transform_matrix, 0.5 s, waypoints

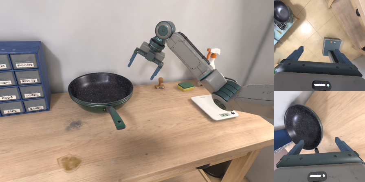R 626 -563 225, 38 10 -92, -89 -22 -39, 110. L 450 379 355, 0 0 -100, 0 -100 0, 110. Camera 343 140 555, 33 -80 -50, -90 -43 8
right matrix: 0.243 -0.894 0.378 0.626 -0.970 -0.222 0.098 -0.563 -0.004 -0.390 -0.921 0.225; gripper: 0.110
left matrix: 1.000 0.001 0.001 0.450 0.001 -1.000 -0.002 0.379 0.001 0.002 -1.000 0.355; gripper: 0.110

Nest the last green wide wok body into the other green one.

right matrix: 0.245 -0.894 0.375 0.563 -0.970 -0.223 0.102 -0.579 -0.007 -0.388 -0.921 0.269
left matrix: 1.000 0.001 0.003 0.450 0.001 -1.000 -0.002 0.379 0.003 0.002 -1.000 0.355
